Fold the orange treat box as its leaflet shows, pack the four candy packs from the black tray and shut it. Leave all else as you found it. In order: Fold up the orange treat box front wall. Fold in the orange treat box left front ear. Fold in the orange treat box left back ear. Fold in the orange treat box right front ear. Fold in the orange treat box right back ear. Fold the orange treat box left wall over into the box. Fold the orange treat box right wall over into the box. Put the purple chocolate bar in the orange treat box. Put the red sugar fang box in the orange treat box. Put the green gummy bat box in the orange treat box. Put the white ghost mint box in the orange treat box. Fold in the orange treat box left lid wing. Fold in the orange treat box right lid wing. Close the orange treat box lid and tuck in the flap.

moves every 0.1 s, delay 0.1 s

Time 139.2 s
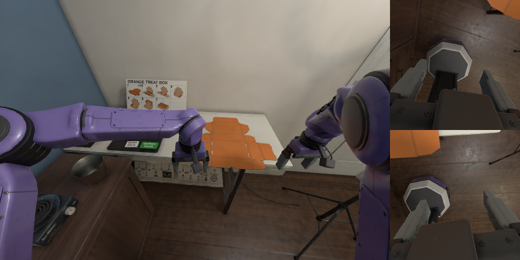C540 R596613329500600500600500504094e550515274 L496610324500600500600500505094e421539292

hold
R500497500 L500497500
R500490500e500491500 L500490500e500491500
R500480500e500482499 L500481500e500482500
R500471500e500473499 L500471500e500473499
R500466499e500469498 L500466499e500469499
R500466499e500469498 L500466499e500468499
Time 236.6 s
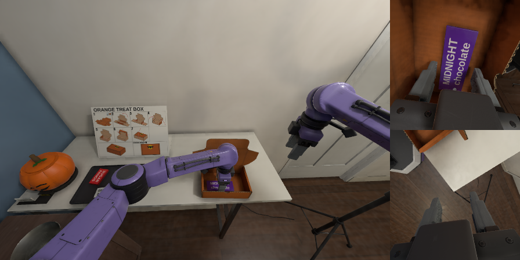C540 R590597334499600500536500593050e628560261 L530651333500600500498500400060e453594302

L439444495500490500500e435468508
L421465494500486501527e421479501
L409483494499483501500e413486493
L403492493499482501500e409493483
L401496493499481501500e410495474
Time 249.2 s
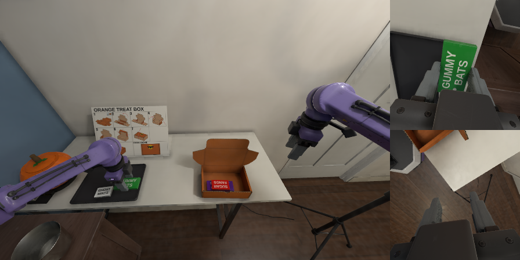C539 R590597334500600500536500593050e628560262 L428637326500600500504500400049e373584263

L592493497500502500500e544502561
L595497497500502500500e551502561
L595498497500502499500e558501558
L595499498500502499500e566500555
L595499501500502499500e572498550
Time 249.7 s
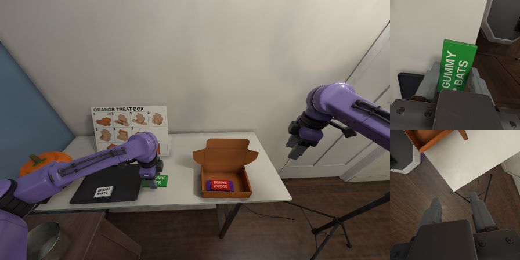C540 R590597334500600500536500593050e628560261 L458633325499600500502500400049e389583285

L595500505e577497544
L595500508501502499500e582498537
L595500511e586499529
L595501513e590499521
L593505514501501499500e592503512
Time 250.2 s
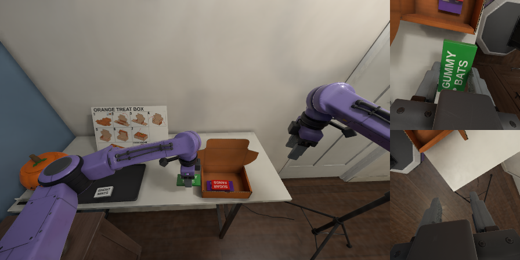C540 R590597334500600500536500593050e628560261 L497633327499600499499499400049e418583302

L589514514e591508503
L571536512e573522495
L550555510e555531491
L527557507e531532491
L512545505
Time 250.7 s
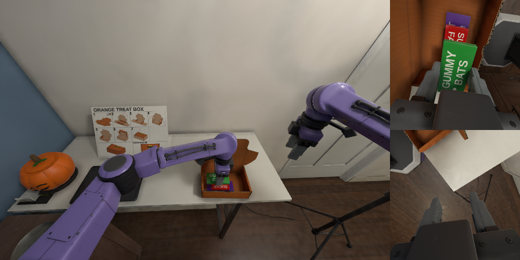C540 R590597334499600500536500593050e628560261 L526638332499600499498499400049e449587304

L504528503
L500515501
L500508500
L499504500500500500511
hold
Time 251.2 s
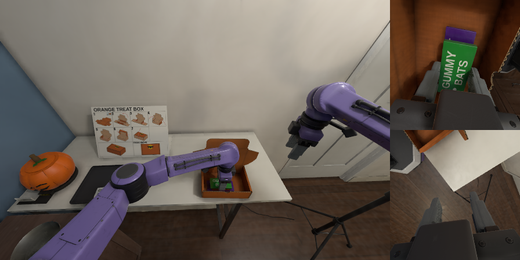C540 R590597334499600500536500593050e628560261 L531652333500600500498500400049e453593302

hold
hold
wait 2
L495474500
L486450499500499500500e482476507
L467438494500494500500e461468510
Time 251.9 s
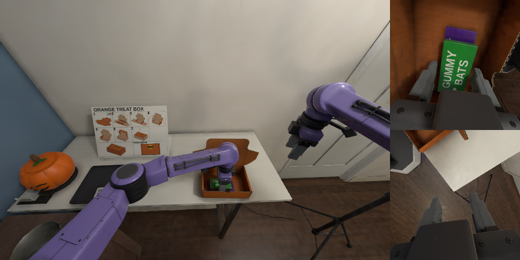C540 R590597334499600500536500593050e628560261 L531653333500600500498500400060e453592302

L447445488500488500500e443470509
L429464483500483500500e423477503
L417480480499480500534e416483496
L411491477499478501500e412486487
L409496476499477501500e412489478
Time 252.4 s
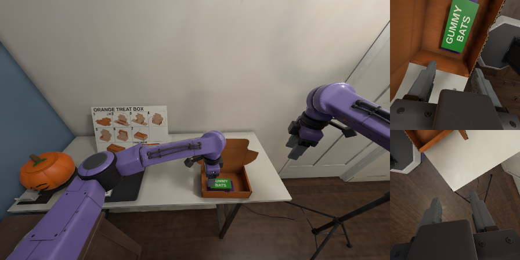C540 R590597334499600500536500593050e628560261 L512634330501600501512501401078e432583305

L409497475499477501500e413490469
L409498476498476501500e417491461
L408498480498473501500e421492453
L407498485498470501500e427494446
L407499490499466501500e432495439
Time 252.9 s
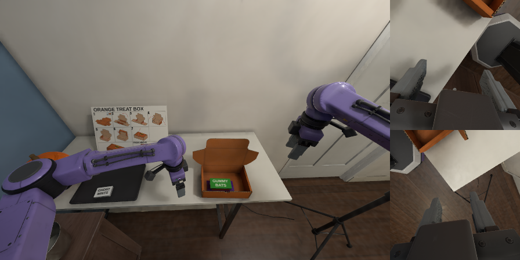C540 R590596334499600500536500593050e628560261 L479632321501600501542501409094e399579293

L407499495499462501500e439496435
L407499498499460501500e448496433
L406499500499459501500e455497432
L406498501499459500500
L405498501499459500500
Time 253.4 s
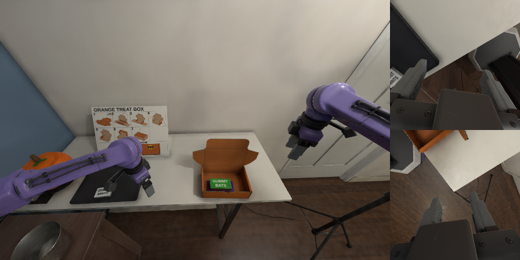C540 R590597334499600500536500593050e628560261 L444632319500600501578500438094e376578270

L405498501499458500500
L405498501499458501500
L406499501499458501500
L410498501500461501500
L433499500500471501500
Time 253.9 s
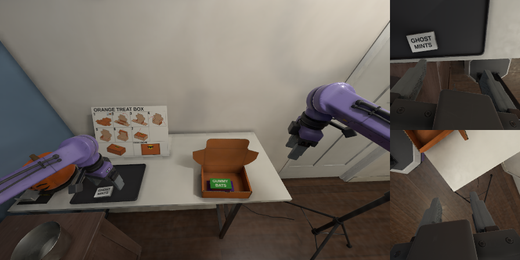C540 R590597334499600500536500593050e628560261 L409631320501600500599499487094e367577247

L459499500
hold
hold
L499500500
hold
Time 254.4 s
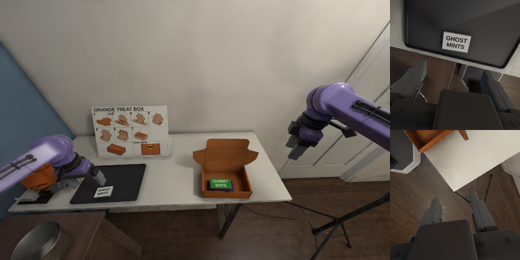C540 R591597334499600500536500593050e629560261 L392631320500600500599500512094e367577240

L500504500500499500492
L499523506
L498546513
L498567516500499500500
L498574514
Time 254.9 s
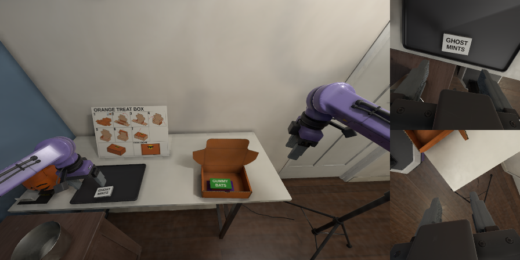C539 R590597334499600500536500593050e628560261 L392634321500600500599500513086e367577242

L499564509
L499547504e503510510
L500528501e502508506
L500515500
hold
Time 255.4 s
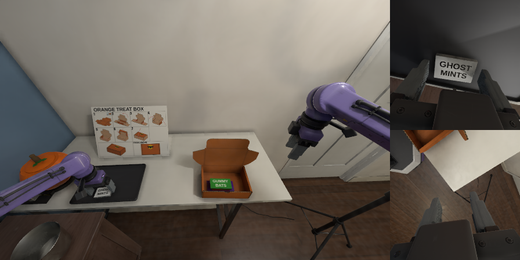C540 R591597334500600500536500593050e628560261 L392657325500600499599500514086e368580248

L500504500500500500478
hold
L500501500
hold
hold
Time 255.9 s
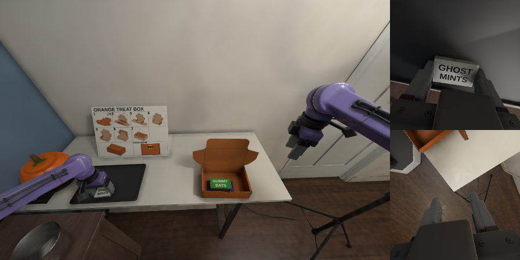C540 R590597334499600500536500593050e628560261 L392660325500600500599500514069e368581248

hold
L505474500
L511447500
L523426500
L536423498
L555440498500502500500
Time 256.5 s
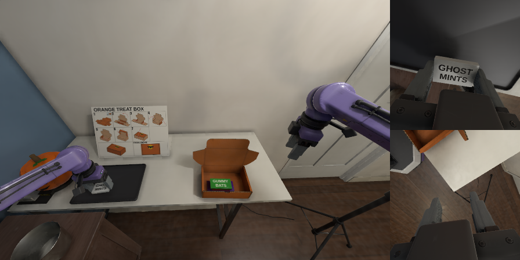C540 R591597334500600500536500593050e629560261 L395646325500600500599500514069e368579247

L571460498499503500500e507494530
L584480498499505500500e512496541
L591491498499505500500e517499550
L593497497500505500500e523499555
L594499497500504500500
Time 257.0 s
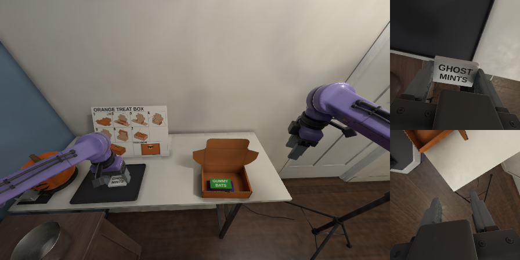C540 R590597334500600500536500593050e628560261 L423633325500600500600500510069e370576257

L594500497500504499500
L594500497500504499500e542495561
L594500498501504499500e549495560
L594500500501504499500e558496559
L594499503501504499500e566494556
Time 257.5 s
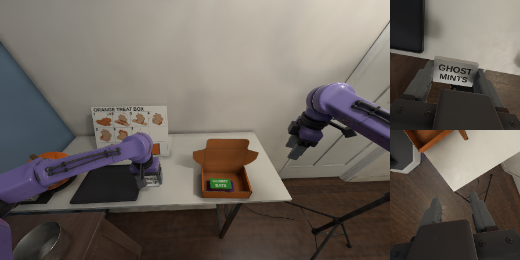C540 R590597334500600500536500593050e628560261 L454633324499600499600501505069e384575280

L594499506e574497552
L594499509500503499500e578496545
L594500511e582500538
L594500512501502499500e586499530
L594501512501502499500e589503522
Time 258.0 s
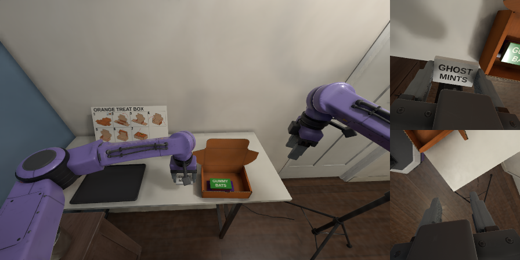C540 R590597334500600500536500593050e628560261 L493633327499600499600501501069e410573299

L593504513e590504513
L590511513501502499500e591510505
Re500500500 L574532512e576523498
L554550511e558534494
L531553508
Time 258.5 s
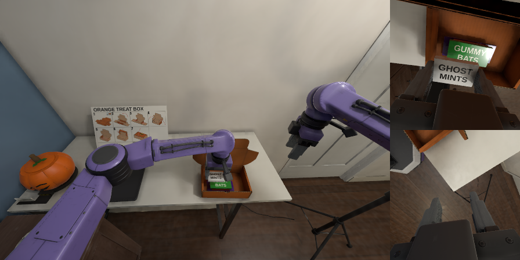C540 R590597334500600500536500593050e628560261 L525637332499600499600501498069e444575305

L514543505
L504527503
L500515502
L500507501
L500503501500500500511
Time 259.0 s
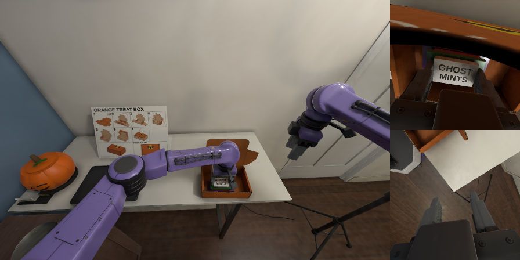C540 R590597334499600500536500593050e628560261 L531651333500600500600500498069e453585303

hold
L500501500
hold
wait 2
R476495510500494500500 L499475495
R453491519500488500500 L496453491500500499500e486474504
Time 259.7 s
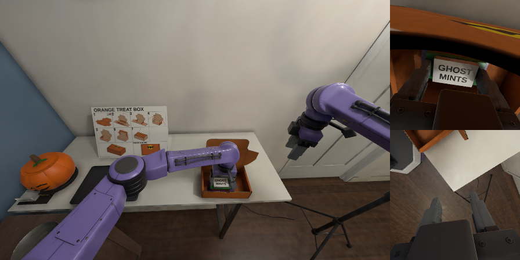C540 R590597334499600500536500593050e628560261 L531652333500600500600500498080e454585303

R431486528500483499500 L480441487500500493500e459472508
R420485531501481499500 L460446485500500486500e427482506
R416484532501480500500 L441458485499500481500e401495499
R415486531501480500500 L430468486499500477460e388509487
R414491527501483501500 L425474493499500475460e388517474
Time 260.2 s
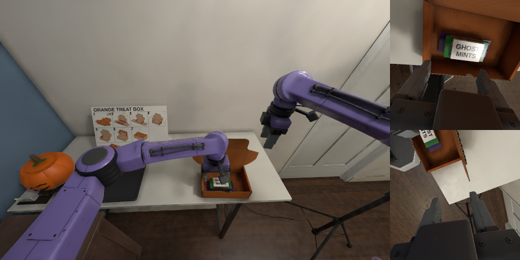C540 R566592344501600500516500599050e617549276 L520633329513599500599487498078e437577305

R416501522501488501500 L426477503499500474460e395526462
R428522515 L433479524499500472460
R443540509 L442480543499500471500
R465542505 L450480559499500470500e460526470
R483531503 L459481568499500470500e479523481
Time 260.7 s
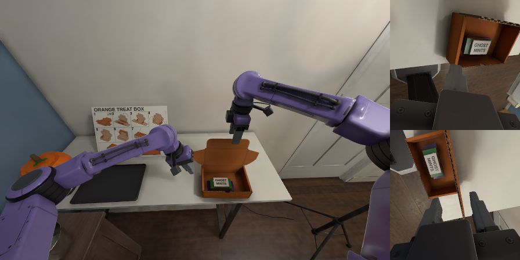C539 R539597352501600500503500600050e599544291 L496624334547588499588453498000e401586294

R494517501 L474485573499500475500e504521498
R498507500500500501460 L493491571500500480500e525515514
R500503499500500500460 L524500554e540511522
R501502500500500500465 L547508532e545508524
R501502502499500500500 L547510514
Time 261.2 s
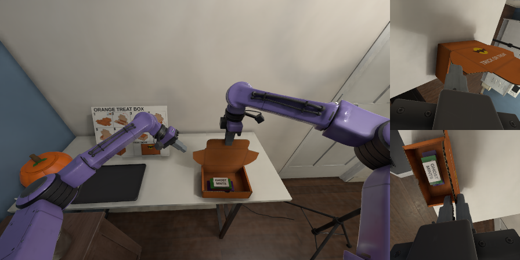C540 R536603352500600501503499600003e597546294 L491620359570571497571430498000e401593293

R501504503498500500500 L532507504
hold
hold
hold
R500504501499500500500
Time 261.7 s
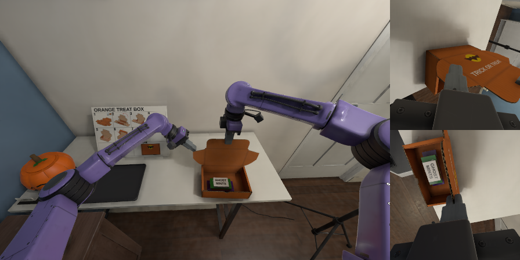C539 R536603353500600499503501600002e596547295 L500622361570571498571430498000e410594297

hold
hold
L499500491
L498500482501499500500
L497500475502497499500
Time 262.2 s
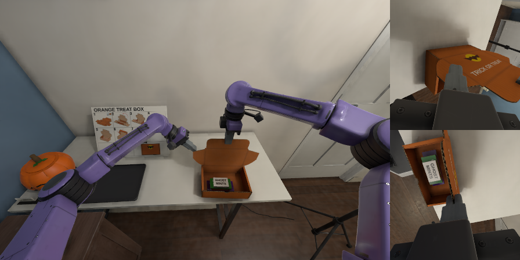C539 R535603353500600499503501600002e595547295 L500622360570571498571430498000e409594297

L498500472504496499500
L501500471506494500500e473504483
L506500470508492500500e475504483
L513501470510490500500e479503485
R501504501 L521500472512488500500e486501490
